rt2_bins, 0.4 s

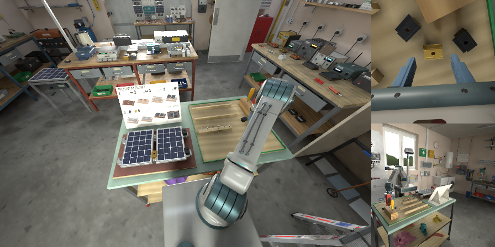R 510 -448 83, -1 1 -100, -34 -94 0, 59. Base. Camera 0 137 737, 64 -11 -76, -17 -99 0

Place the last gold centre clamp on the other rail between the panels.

0 128 128 113 128 128 126 126 128 128 128
